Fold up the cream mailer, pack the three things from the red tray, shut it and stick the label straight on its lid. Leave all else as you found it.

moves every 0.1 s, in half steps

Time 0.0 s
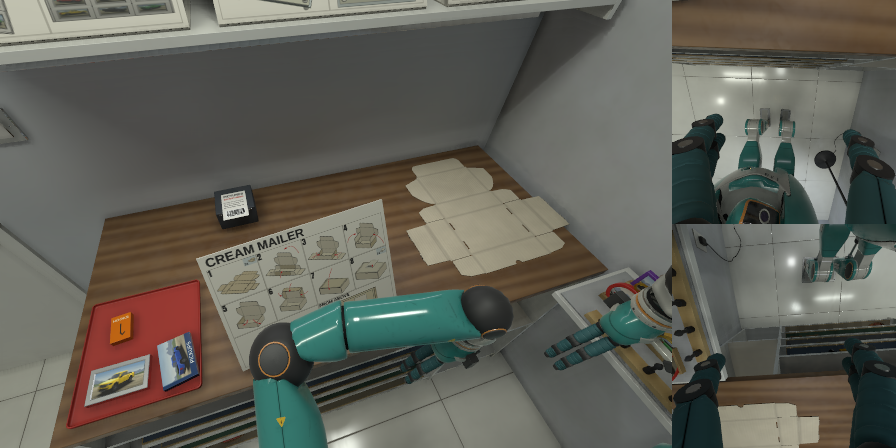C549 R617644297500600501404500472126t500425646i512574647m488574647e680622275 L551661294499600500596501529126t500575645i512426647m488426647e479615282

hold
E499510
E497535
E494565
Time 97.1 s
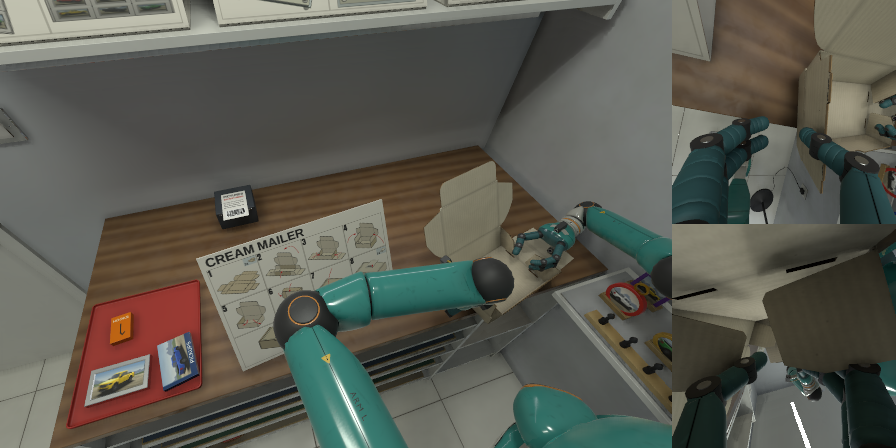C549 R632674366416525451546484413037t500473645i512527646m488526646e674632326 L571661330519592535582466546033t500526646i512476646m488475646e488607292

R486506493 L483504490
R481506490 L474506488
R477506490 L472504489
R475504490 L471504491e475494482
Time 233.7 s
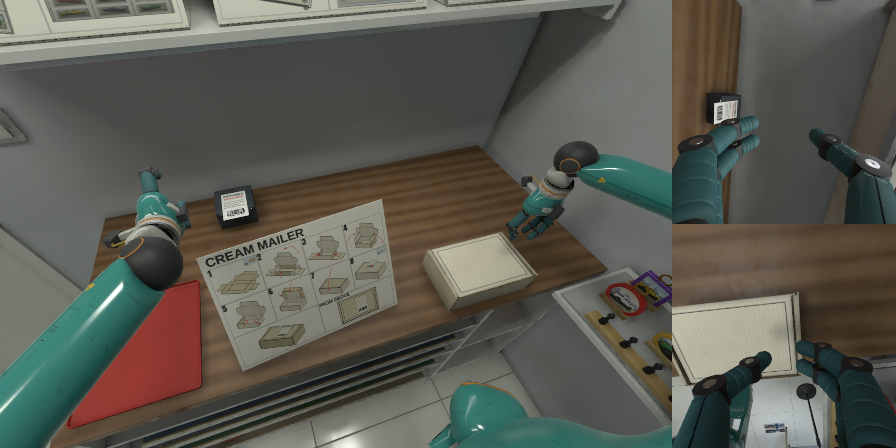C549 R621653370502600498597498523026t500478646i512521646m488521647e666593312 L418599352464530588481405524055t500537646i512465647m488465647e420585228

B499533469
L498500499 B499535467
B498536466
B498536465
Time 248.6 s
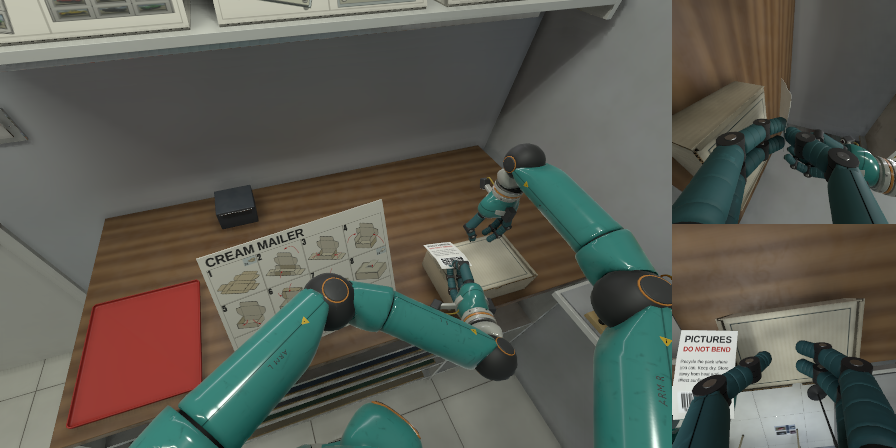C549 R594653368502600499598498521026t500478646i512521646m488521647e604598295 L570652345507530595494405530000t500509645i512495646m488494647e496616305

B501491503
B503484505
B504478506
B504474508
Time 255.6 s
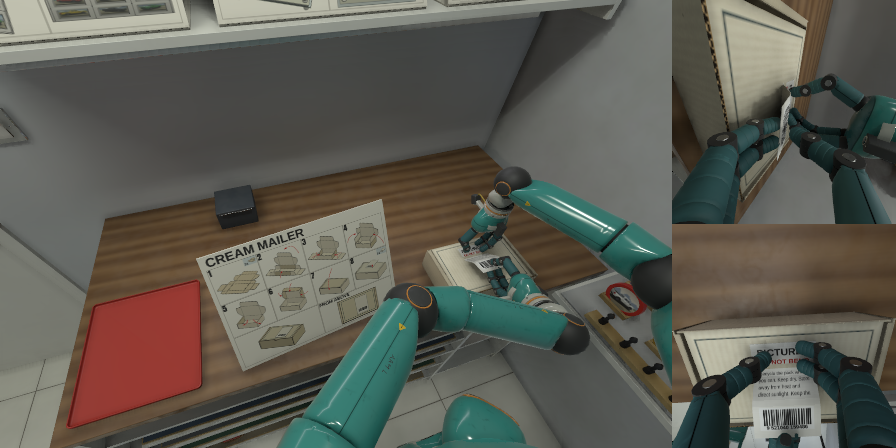C549 R597670372502600500596498528026t500478645i512520647m488521646e633606308 L600663352495546588482412545013t500516646i512487646m488486646e530622304

L505498493494500497500m500489500
L506500487495500499500t500502500i500497501m500492500
L507502484495500499500i500498500m500498500
L510500481495500499500m500504500
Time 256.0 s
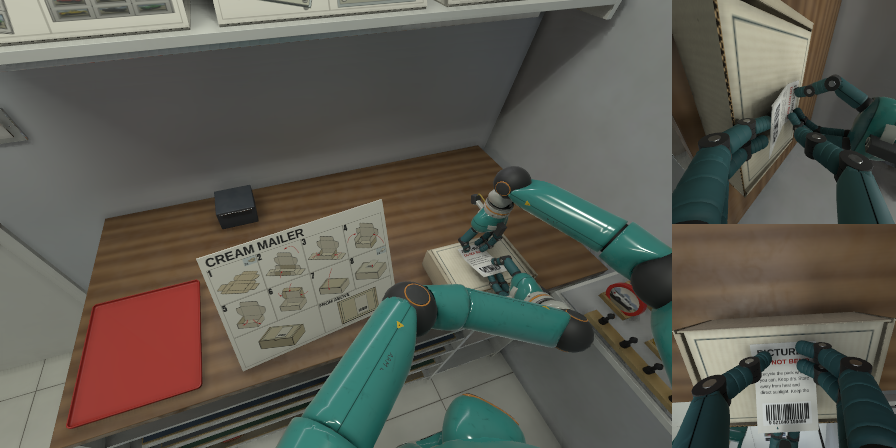C549 R597670372502600499596498528026t500478645i512520647m488521646e633606308 L600663351495550586481415549026t500520646i512479648m488475646e530622304

L512500477495502499500i500501498
Ri500504501 L510500481492500498500t500501499i500499499m500503500
L509502476485500495500t500501500i500499500
L512506470479500491500
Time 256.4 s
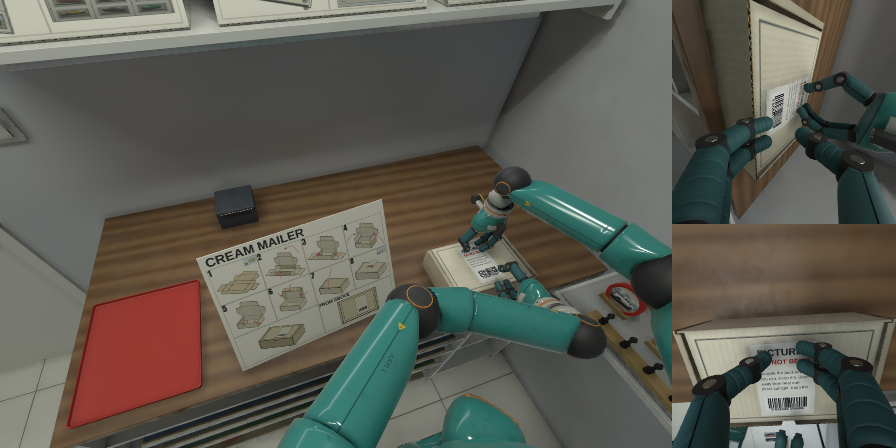C549 R597670372502600500596498528026t500478645i512521646m488521646e633606308 L603663344497556583479419555025t500521645i512480646m488479646e531622303

Ri500504502 L513512467473500490500t500501500
L513520467471500489500
L512528470468500489500
R504518495 L509540479471500489500
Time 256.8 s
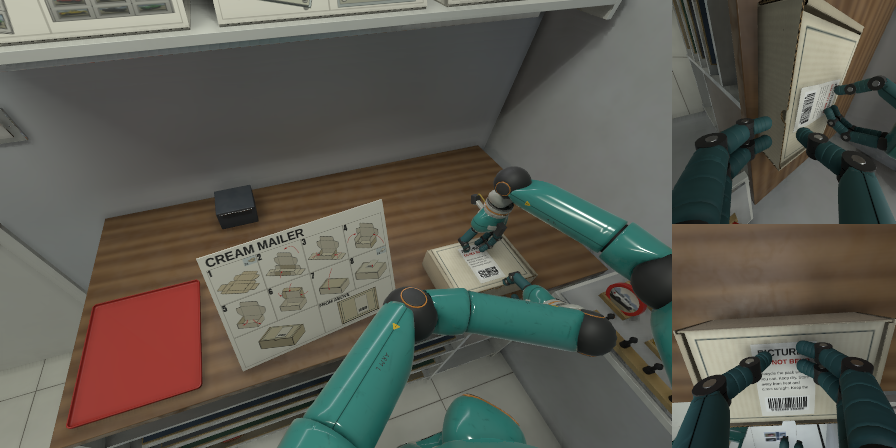C549 R597670372502600500596499528026t500478645i512521646m488521646e633606308 L606667337503573569473434570026t500522645i512479647m488479646e530625303

R507518484 L503554494480500493500
R510518473 L499552505489500497500
R511518468 L495538512
R511518468 L497520511499500498500
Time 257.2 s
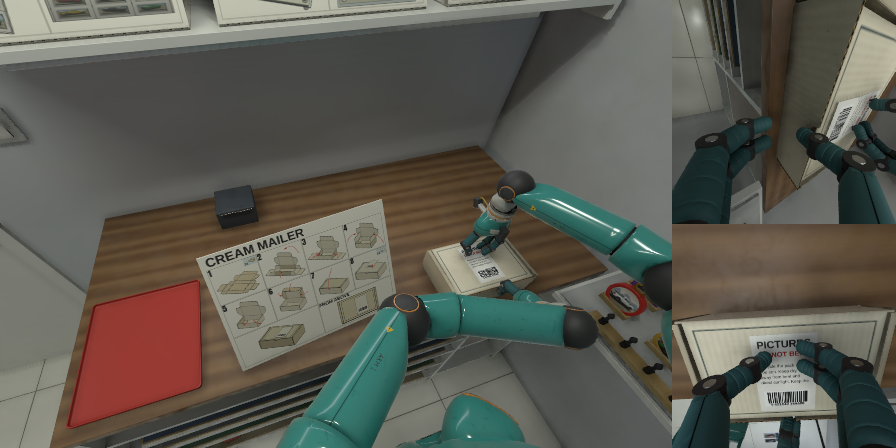C549 R598670369502600500596498528026t500478645i512521646m488521646e637606306 L606677336505579561471443577026t500522645i512479647m488479646e529630303

R511518471t500498501 L498508508
R511518471
R512518470
R512520470t500498501 Lt500502501
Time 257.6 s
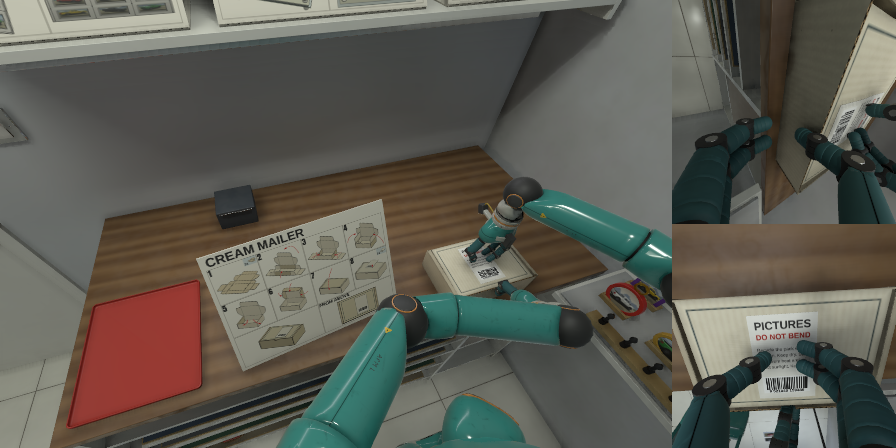C549 R599670363502600500596498528027t500478646i512522647m488521646e643605304 L605678337506579561470443577024t500520645i512479647m488479646e528631303

R512520470
R511520471t500498501 Lt500503501
R511520471
R511520468
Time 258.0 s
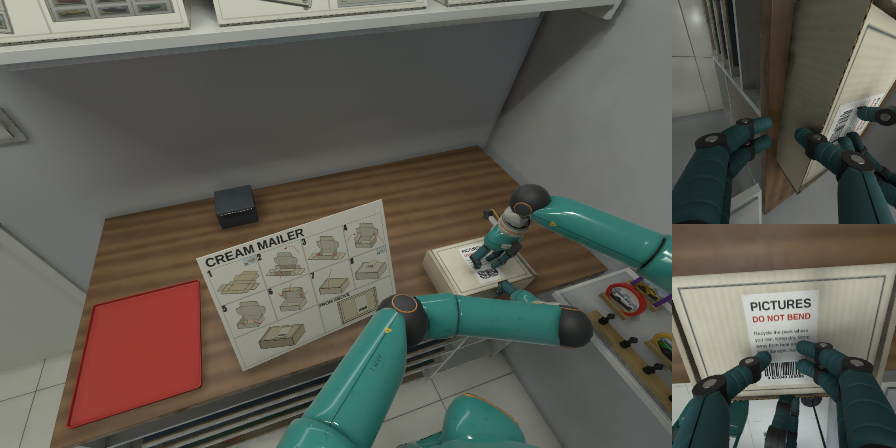C549 R601670358501600501596498528027t500478646i512522647m488521646e647605301 L605678337506579561470443577024t500520645i512479647m488479646e528631303

R511520468 Lt500504502
R511520468i500503501
R511520468
R511520475 Lt500505501
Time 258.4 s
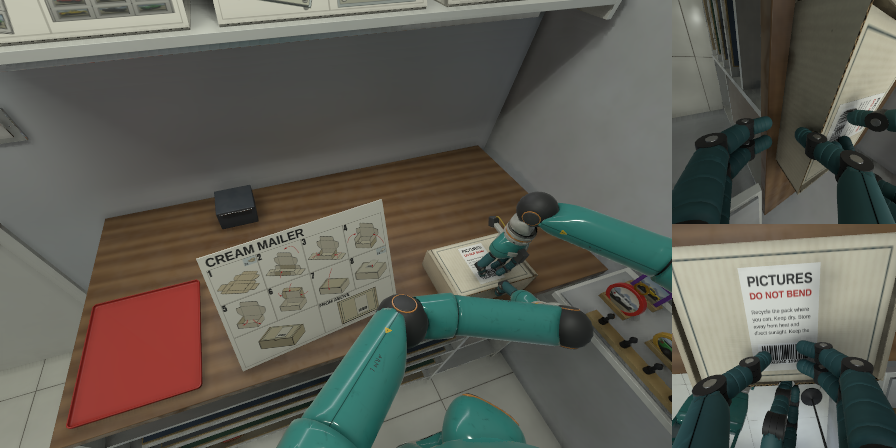C549 R602670353501600501596498528027t500478646i512522647m488521646e652604298 L605678337506579561470443577024t500521646i512479647m488479646e528631303

hold
Rt500498500
R505520493 Lt500505501
Ri500502502
hold
Ri500502501 Lt500506501
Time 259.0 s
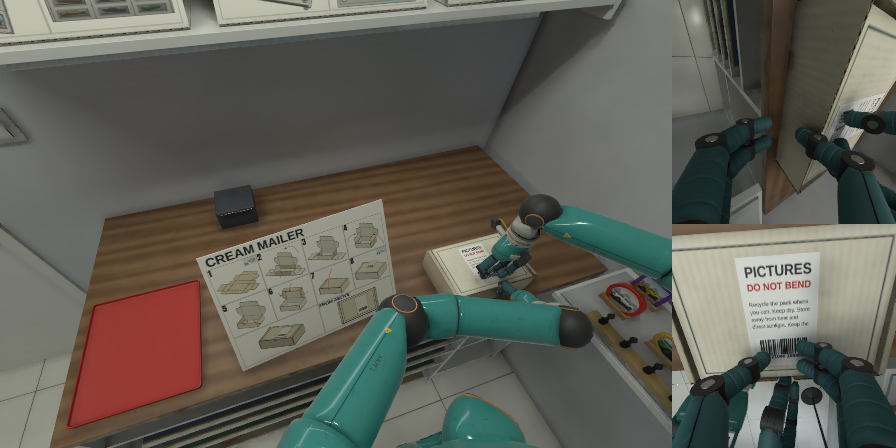C549 R603670352501600501596498528027t500477645i512521646m488521646e653604297 L605678337506579561470443577025t500521645i512479647m488479646e528631303

R503500494t500504499i500498500m500497499 L492494491t500508501i500499500m500498500
R503470494t500508498i500495499m500494499 L478478466
R508442507t500507498i500496499m500495499 L467458452t500510501i500495500m500495500
R520434523t500501500i500500499m500501500 L461442453t500502500
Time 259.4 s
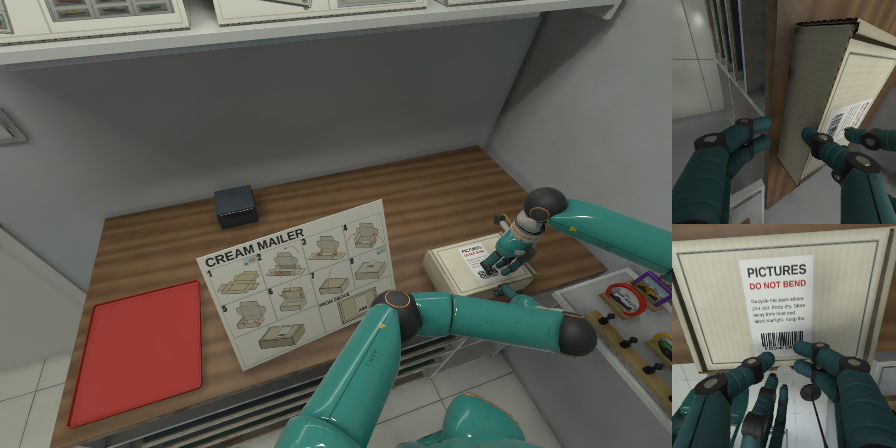C549 R604664352502600499596498528018t500482644i512517646m488517646e653601297 L601673331506579561470443577035t500529646i512478647m488477646e524630305

R533448534t500491502i500508501m500509501 L460436463t500502499i500493500m500493500e477472520
R541454543t500489502i500510501m500510501 L462434467m500495500e479454524
R545456546t500490501i500509501m500509501 L462434467t500504499i500493500m500493500e482436524
R544454544t500492500i500508500m500508500 L461434465e481426523
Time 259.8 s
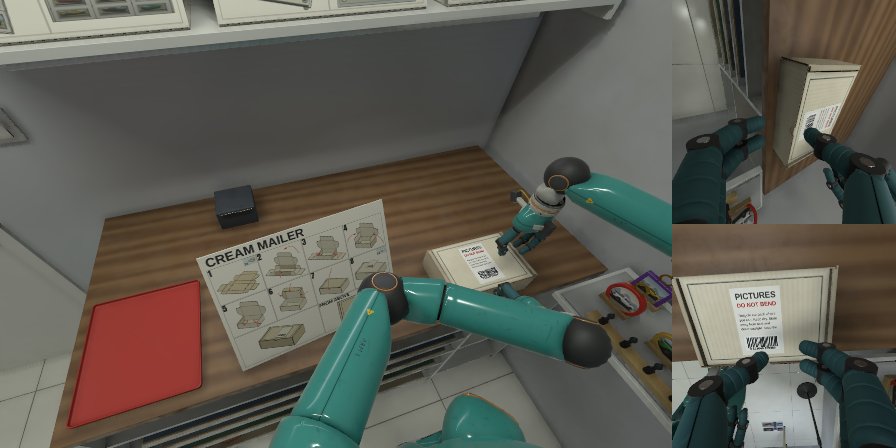C549 R612653360502600498596499528036t500473646i512526646m488526647e651597298 L593659323506579561470443576044t500531645i512471647m488470647e519621310

R541454543t500493500i500507500m500506500 L470450471t500503500e487438514
R542454545t500494500i500507500m500506500 L486476485
R534466535t500496500
R516486516502500499500m500503500
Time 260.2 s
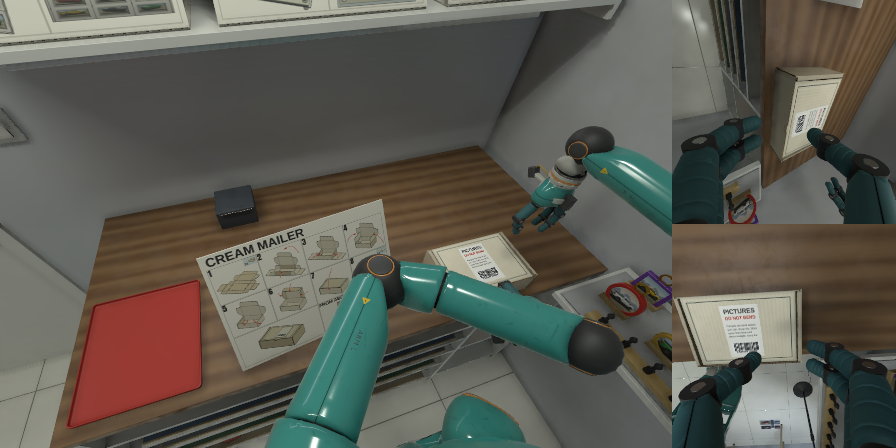C549 R621643369501600498596499528050t500466645i512533646m488533647e646593301 L589652319506579561470443576050t500534645i512467647m488467647e517613312

L500502500
hold
hold
hold
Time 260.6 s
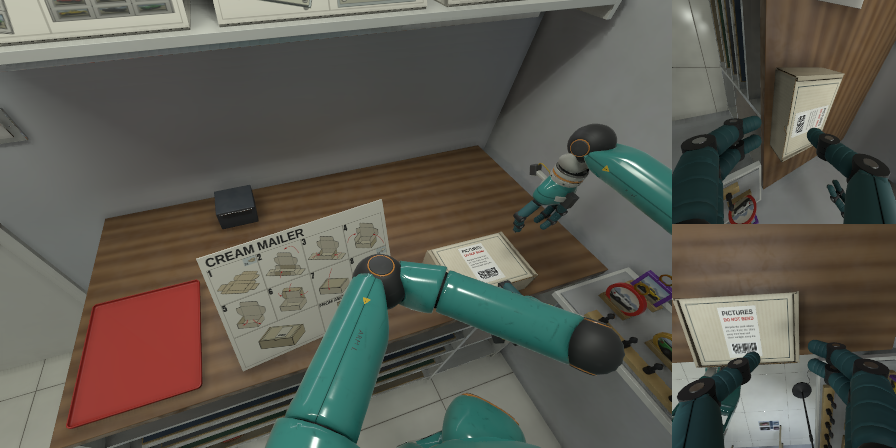C549 R621642369502600499596499528052t500465645i512534646m488534647e646593300 L588652319505579561470443577050t500534645i512467647m488467647e517613312

hold
R501504502 L501504497
hold
hold
hold
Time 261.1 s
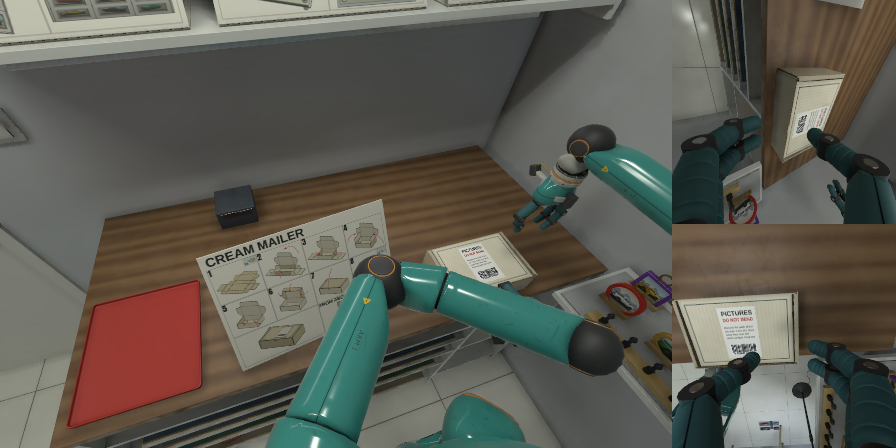C549 R621643369502600499596499528052t500465645i512534646m488534647e646593301 L589653319505579561470443577050t500534645i512467647m488467647e517613312

hold
hold
hold
hold
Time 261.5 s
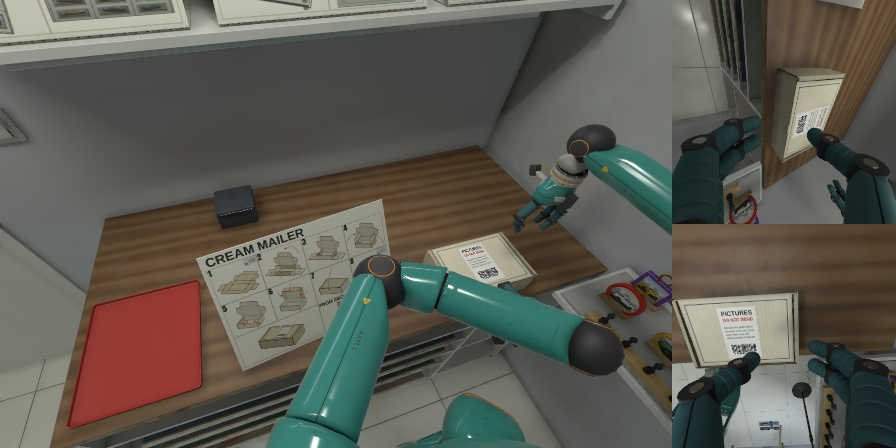C549 R621643369502600499596499528052t500465645i512534646m488534647e646593301 L589653319505579561470443577050t500534645i512467647m488467647e517613312

hold
hold
hold
hold
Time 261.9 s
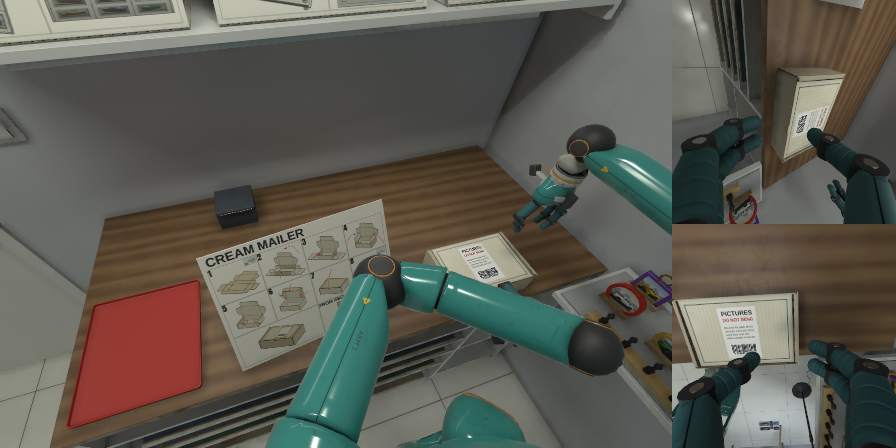C549 R621643369502600499596499528052t500465645i512534646m488534647e646593301 L589653319505579561470443577050t500534645i512467647m488467647e517613312

done
